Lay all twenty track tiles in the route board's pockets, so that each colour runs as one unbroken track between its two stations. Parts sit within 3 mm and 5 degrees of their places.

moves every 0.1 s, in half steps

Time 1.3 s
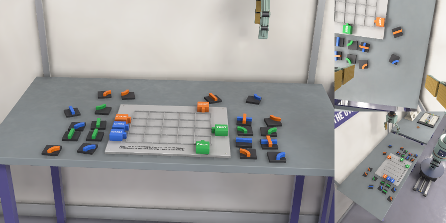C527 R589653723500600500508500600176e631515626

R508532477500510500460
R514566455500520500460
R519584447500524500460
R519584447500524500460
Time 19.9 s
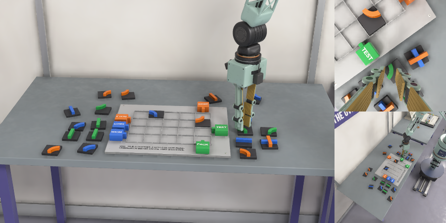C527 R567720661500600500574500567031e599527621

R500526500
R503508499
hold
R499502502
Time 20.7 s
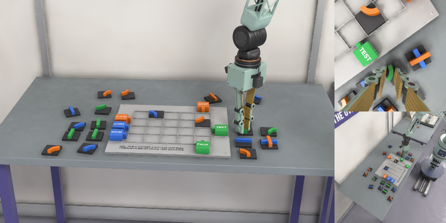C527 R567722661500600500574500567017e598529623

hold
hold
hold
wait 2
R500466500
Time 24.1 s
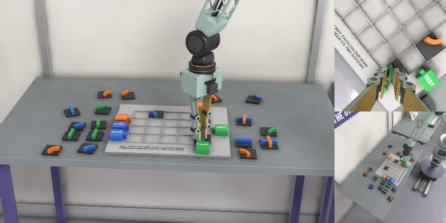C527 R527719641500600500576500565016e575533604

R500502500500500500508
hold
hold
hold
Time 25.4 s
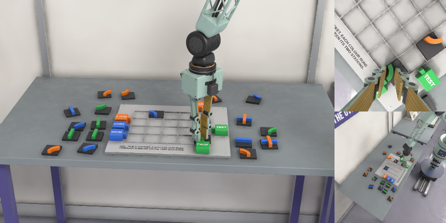C527 R527719641500600500576500565024e575533605

R500474500
R504454497
R535458480
R569484463500502500506
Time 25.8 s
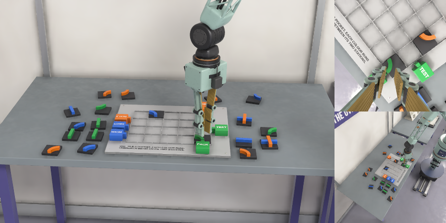C527 R532712639500600500576500565024e579527602

R590498452
R594498450
R596500449
R596502449
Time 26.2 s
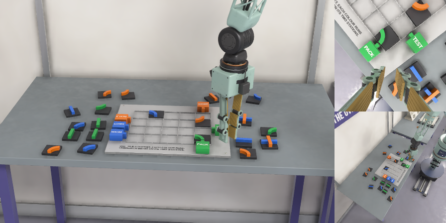C527 R553712628498600501577501564030e587519599

R584512456
R566520464
R538516479
hold
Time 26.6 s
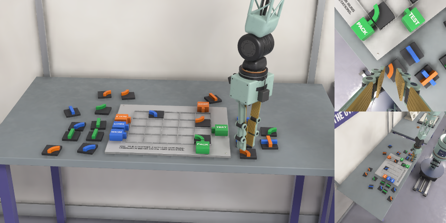C527 R564715621498600501577501564030e590517599

hold
hold
hold
hold
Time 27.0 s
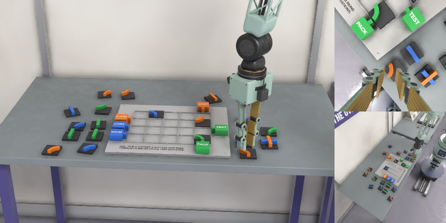C527 R564715621500600500577500564030e590517599

R500524500
R500542500
R499538502
R500516500500498500500
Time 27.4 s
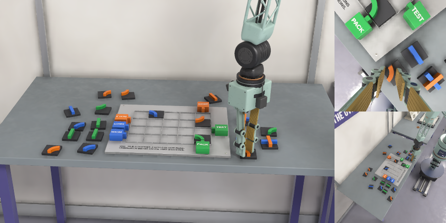C527 R564722621500600500577500564030e586522603

hold
R500502500
hold
R500500500500500500469
hold
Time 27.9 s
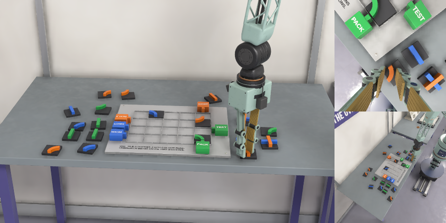C527 R564722621500600500576500565030e586523603

hold
hold
hold
hold
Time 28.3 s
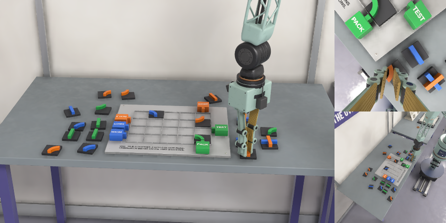C527 R564722621500600500576500565016e586523603

hold
hold
R500466500
R497434505
R481432528
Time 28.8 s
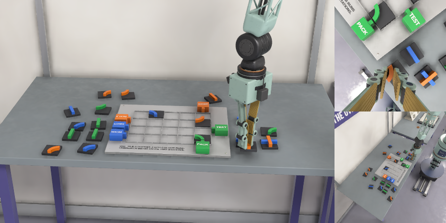C527 R564713622499600501576500565016e590517599

R456460558
R443484574
R441494580
R439500583
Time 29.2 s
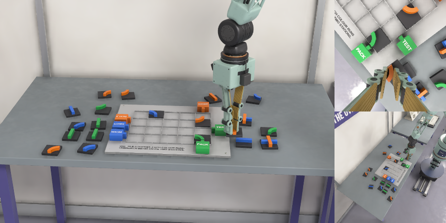C527 R552709638501600498576500565016e591518602

R442502582
R440502581
R440502581
R440502581
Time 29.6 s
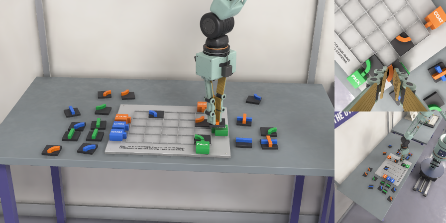C527 R539709656501600498576500565016e587526610

R440502581
R440502581
R440500581
R440502581
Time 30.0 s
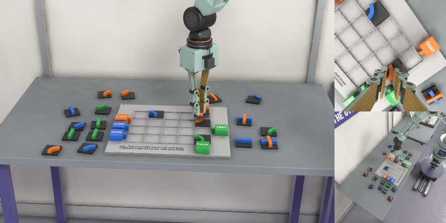C527 R526709674502600498576500565016e583537618

R442502578
R448512570
R457518557
R476514533
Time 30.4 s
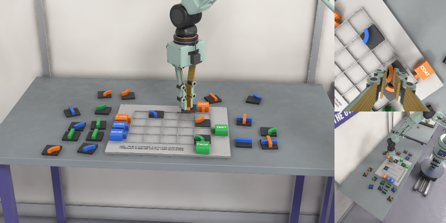C527 R516711687502600498576500565016e578548625

R493504510
hold
hold
hold
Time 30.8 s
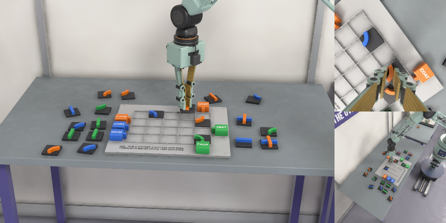C527 R515711688500600500576500565016e578548625

R500500500
R500512500
R500532500
R498542499
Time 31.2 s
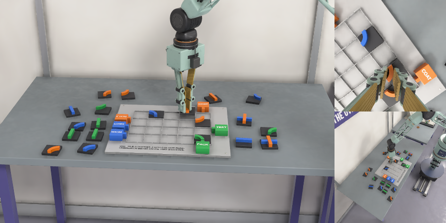C527 R516716688500600499576500565016e577550626

R498532499
R500516500
hold
R500504500500500500514
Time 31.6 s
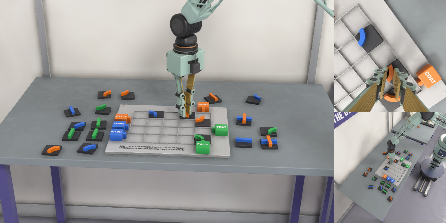C527 R515719688500600500576500565016e575553627

R500500500500498500508
hold
R500500500500500500500
hold
hold
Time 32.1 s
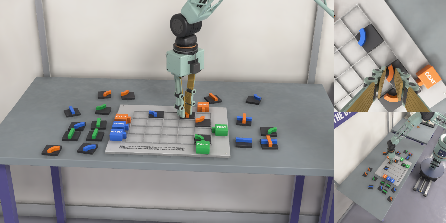C527 R515719688500600500576500565025e575553627

hold
hold
R500476500
R506454497500498500500
R533458472500486500500
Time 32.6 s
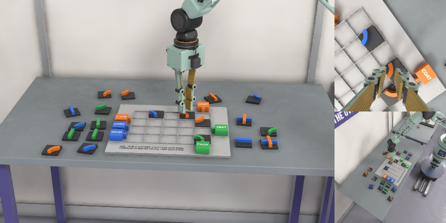C527 R516713687500600500574500567025e577550626

R562482446500474500503
R579496431500468500500
R583498426498466499500
R584500424497466496500
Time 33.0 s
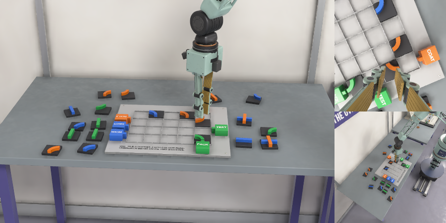C527 R533712672499600501556500583028e584536619

R586500425497466496500
R586498425497466496500
R586500425497468496500
R583500426496468495500
